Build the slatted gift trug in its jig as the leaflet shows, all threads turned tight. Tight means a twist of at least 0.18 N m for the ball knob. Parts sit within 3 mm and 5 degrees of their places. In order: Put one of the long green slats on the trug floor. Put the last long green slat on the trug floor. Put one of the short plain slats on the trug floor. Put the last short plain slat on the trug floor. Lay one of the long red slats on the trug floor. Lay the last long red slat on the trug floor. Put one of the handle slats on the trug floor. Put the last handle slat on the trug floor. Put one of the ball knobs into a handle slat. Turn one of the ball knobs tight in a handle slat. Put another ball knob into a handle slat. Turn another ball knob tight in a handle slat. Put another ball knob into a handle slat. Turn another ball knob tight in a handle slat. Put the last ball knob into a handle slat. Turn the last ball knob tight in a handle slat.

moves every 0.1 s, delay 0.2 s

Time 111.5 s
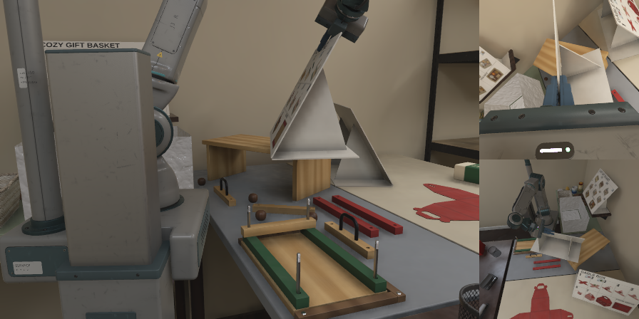C512 R555478510471558576587548496003e485436464

R478500549500486501500
R480500550500486501500
R481500550500486500500
R482500551501486500500
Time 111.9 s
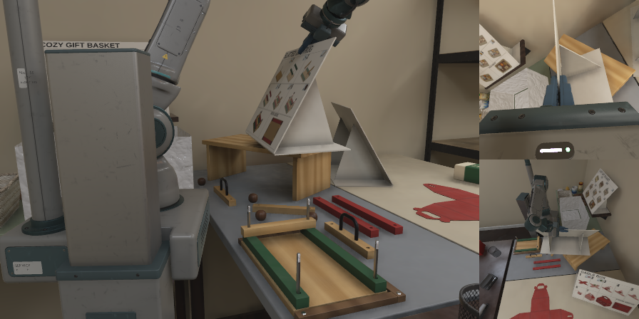C512 R546478530456558568586548515003e487438471

R483500551501487501500
R484500551500487501500
R484501550500487501500
R484501549501487501500
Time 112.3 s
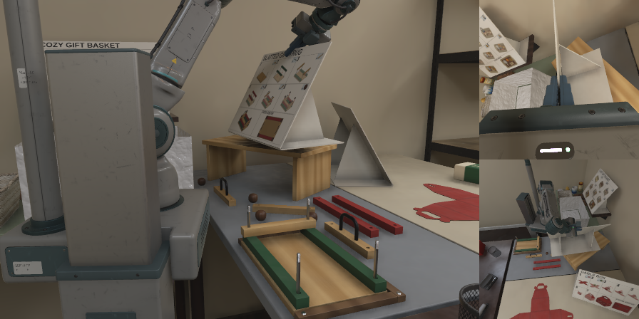C512 R539478551443558558581548532003e492444482

R485502547501488501500
R487506541500488500500
R488512533500488501500
R492518520501489501500
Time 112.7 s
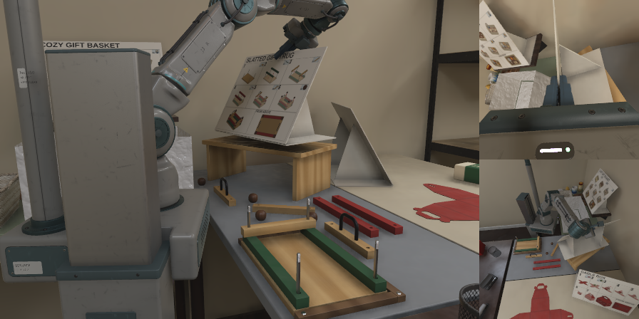C512 R533479571433558546574548547003e501456495

R496519508501492501500
R498512500
R498504499499499501500
R500501499500499500500
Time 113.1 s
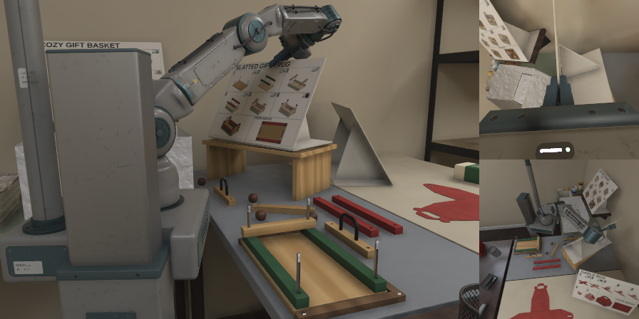C512 R530486581426558535566548558003e507470505

hold
hold
R500500500500500499532
hold
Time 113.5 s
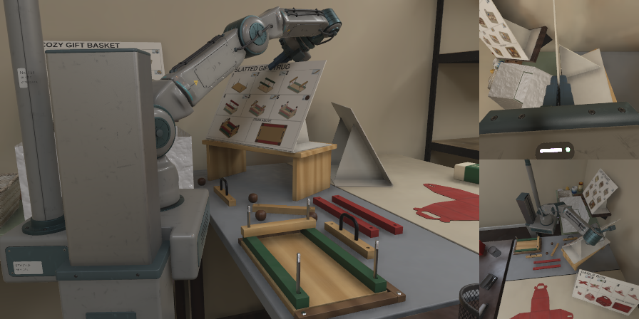C512 R529487581425557534564549558003e507471505

hold
hold
R500499501501500501500
R500490508505503504500
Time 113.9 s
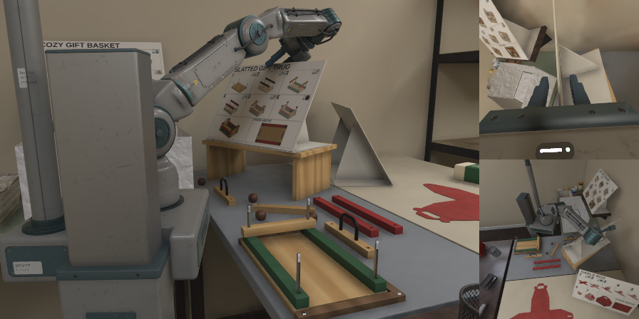C512 R529487581426558534565549558035e507471505

R501480515509507508500
R501474518511508510500
R502473518511509510500
R502474519511509510500
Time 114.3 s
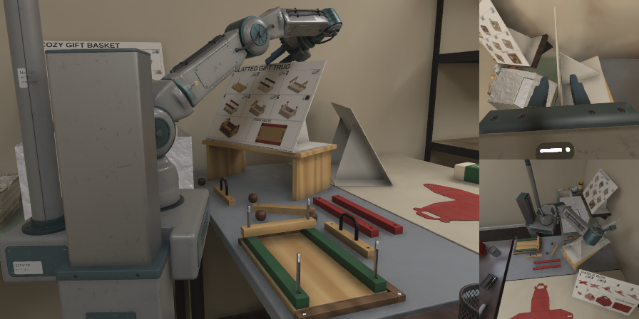C512 R529483584424551541565549559035e508471505

R501475518510508510500
R501484511507505506500
hold
hold
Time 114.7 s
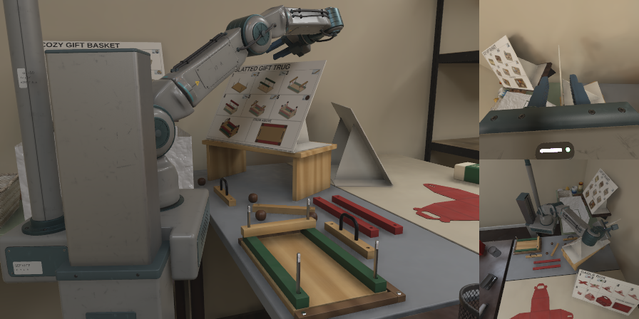C512 R530472591424533556564549559035e509470503

R500499500
hold
R500500500
B499500499
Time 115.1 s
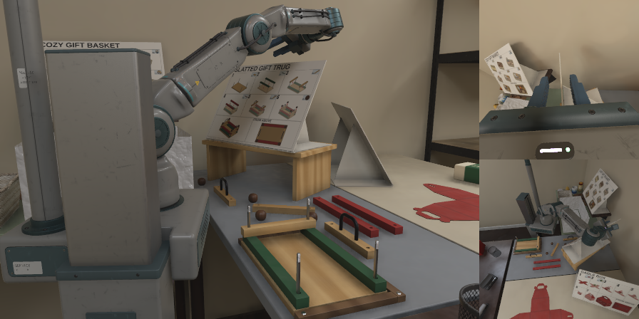C512 R530471593424530558565549559035e509470503

B493500492
B482500479
R501499497 B469501462
R502498495 B457502447
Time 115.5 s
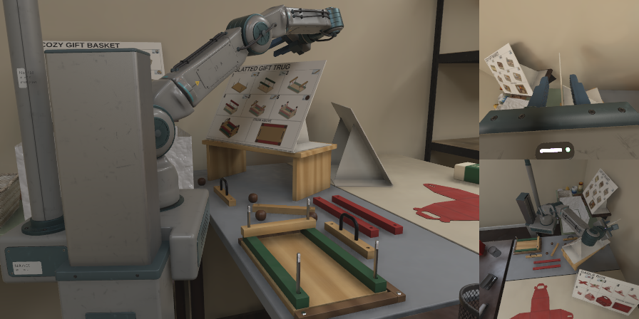C512 R531471592425530558565549558035e510470501

R502499496500501501500 B447503435
R501499498 B440504429
B436505425
R500499499 B435505424
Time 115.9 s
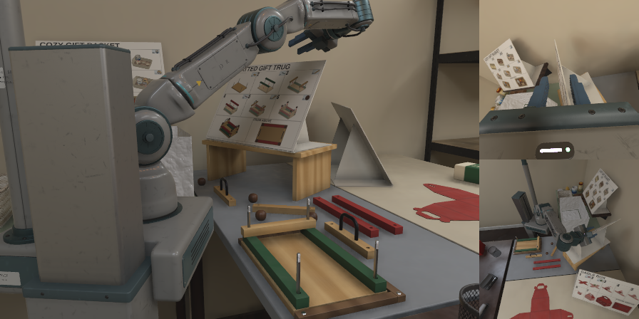C512 R551471563433530568572549549035e517470476

B437504427
B443504434
B451503443
R499501502 B461502455
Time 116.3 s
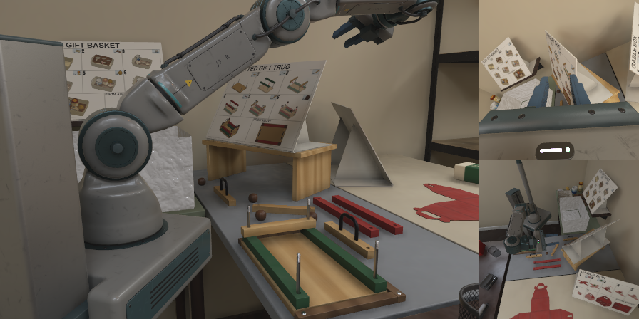C512 R573471511450530581581549532035e521470434

R499501503 B473501471
B486501486
R499501505
hold
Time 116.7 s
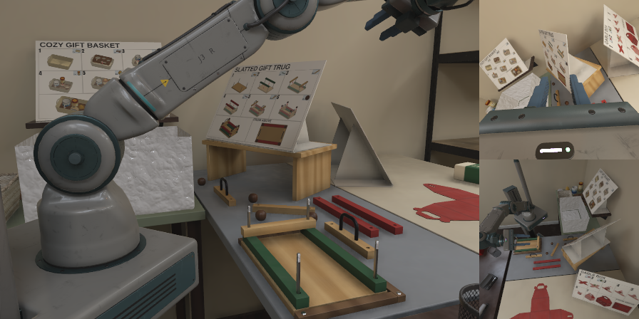C512 R581470475462530588585549520035e519469407

hold
hold
hold
hold
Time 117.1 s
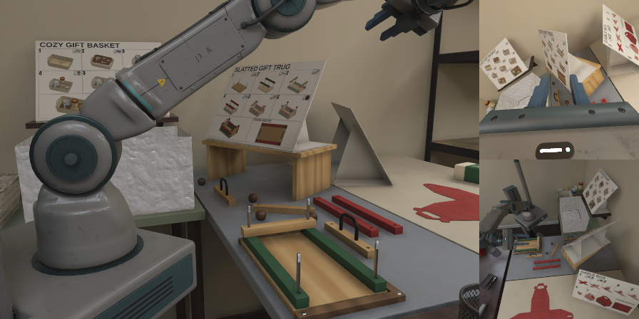C512 R580471476462530588585549520035e518469407

hold
R491503503497496499500 B500500500
R482508507494492497511
R475525510491488495500
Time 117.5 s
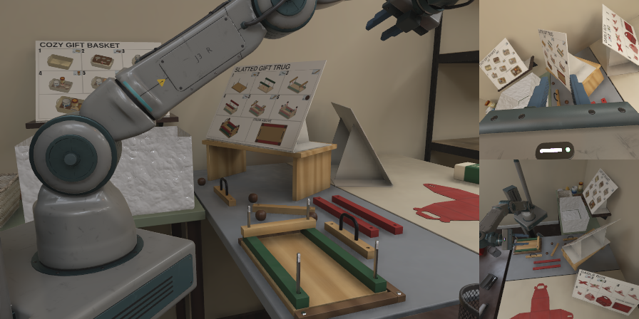C512 R581471475462530588585549520035e518469406

R472541510489485493500
R471551509487482491500
R471553508486480489500
R472553507486478488500
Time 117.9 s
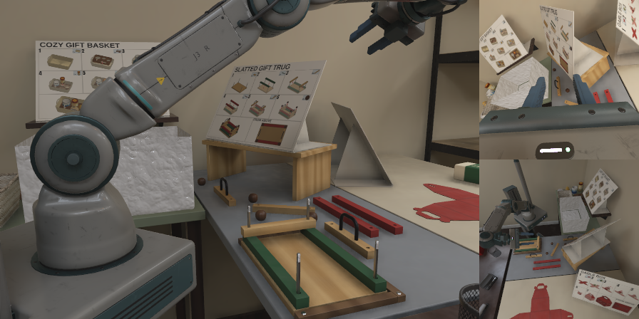C512 R572480479452542577584547527046e516468411

R473552507487477487500
R475552507487477485500
R475553507488477483500
R476552506490476481500
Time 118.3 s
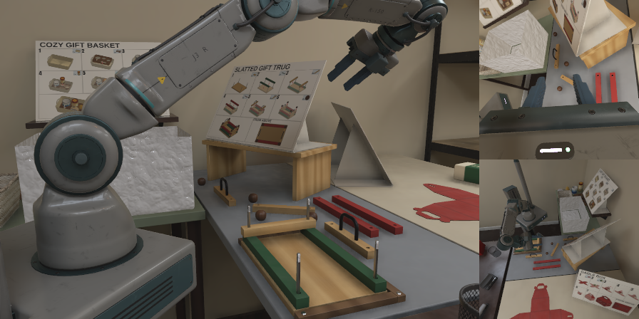C512 R560502482441563550581540544046e513468422

R477551506491476481500
R478551507493476481500
R478551509494476480500
R479550509496477480500
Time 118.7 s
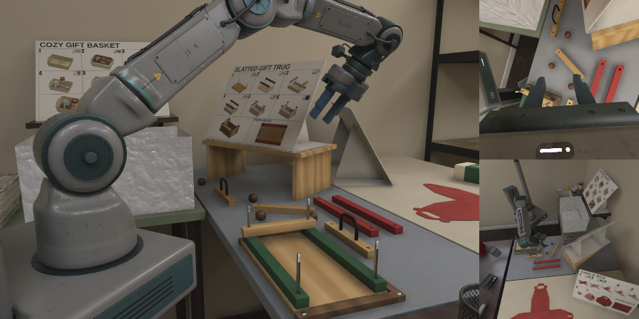C512 R550524485448583521571528565046e504465433

R479549510498478480500
R480549511500479481500
R479549512501480482500
R479548512502481484500
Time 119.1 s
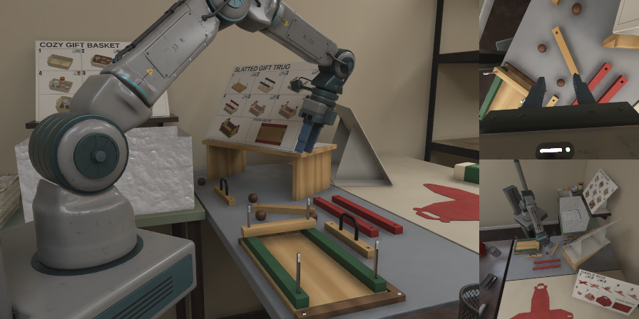C512 R541546489470595501552515584046e492460441

R479547512502483486500
R482540511503487489500
R486531509503491492500
R492517505
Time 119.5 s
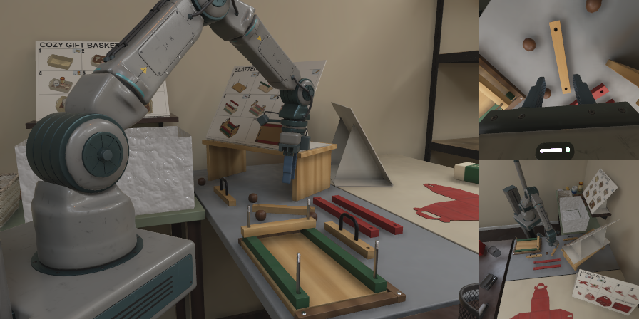C512 R533566494492600498530504595046e483459447

hold
R500500500500500500500
hold
R501502499
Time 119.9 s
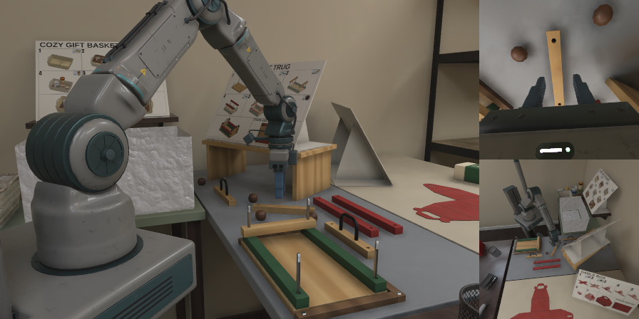C512 R529575497500600500522500598046e480460450

R504513497
R507524494500501500500
R506527495
R502523498
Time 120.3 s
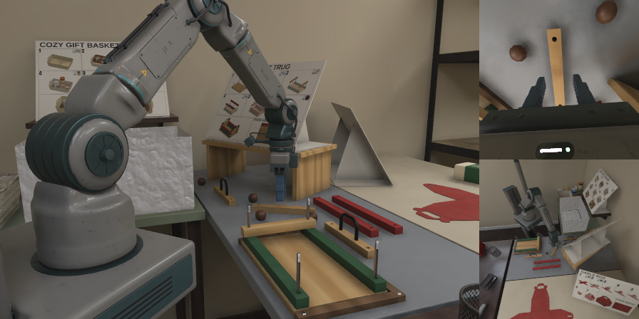C512 R530578496500600500522500598046e481461450

R500513500
R500505500
hold
R499500499500500500460
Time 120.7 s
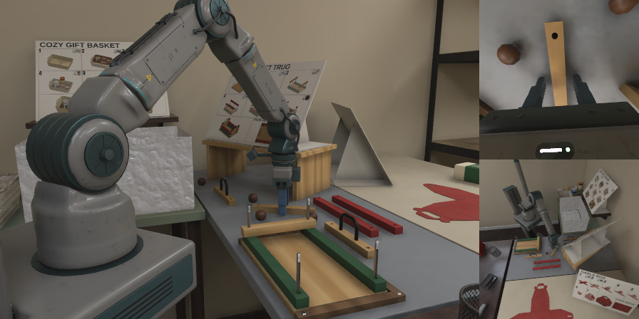C512 R531586495500600500522500597046e485466453

R500500500500500500460
R500500500500500500460
R500500500500500500479
hold
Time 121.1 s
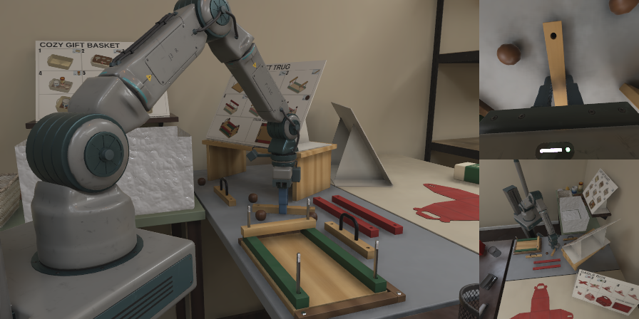C512 R531586495500600500522500597021e485466453

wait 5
R500483499
R500466499500499500500
R500452499500498499500
R500449496500496500500
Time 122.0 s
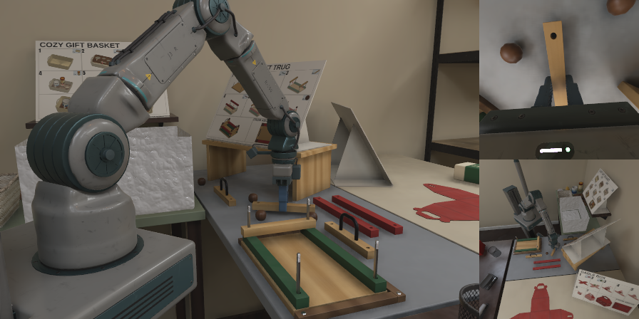C512 R531582495500600500522500597021e484465452

R501451486500495500500
R503458472499495500500
R504472458499495500500
R505485450500494501500
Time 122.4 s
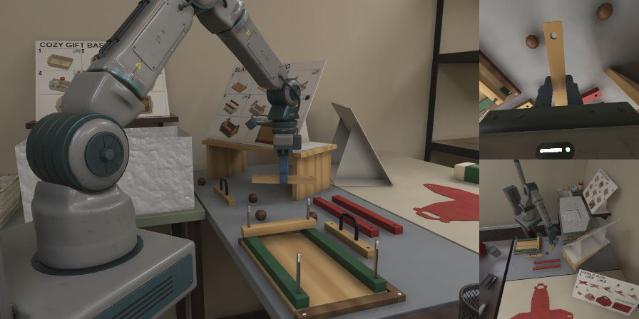C512 R531562491501600500516499599021e478454444

R506495446500493501500
R506499445500493500500
R505501445499493500500
R505500446499493500500
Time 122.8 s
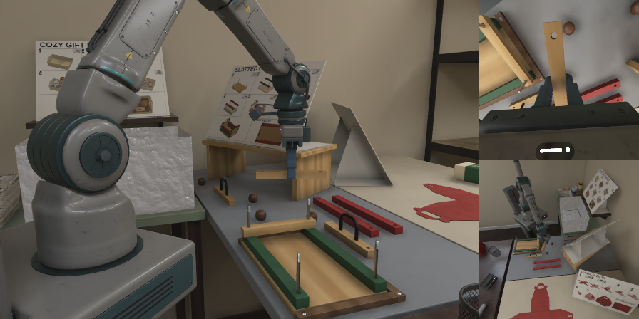C512 R533556471500600501508499600021e477445431

R505500446499493501500
R505500445500493500500
R505501445500493500500
R505500445500493500500
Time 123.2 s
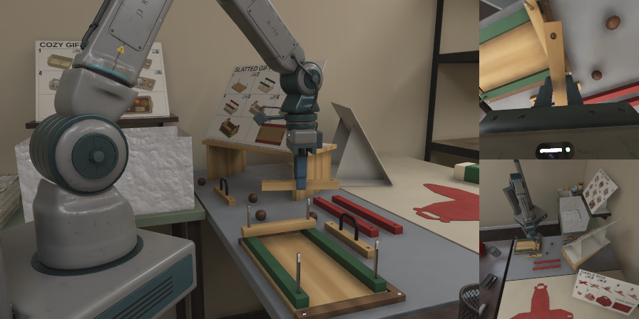C512 R535556448500600500497500600021e476440420

R505500446499493500500
R505500445499493500500
R505500445499493500500
R505501445500494501500
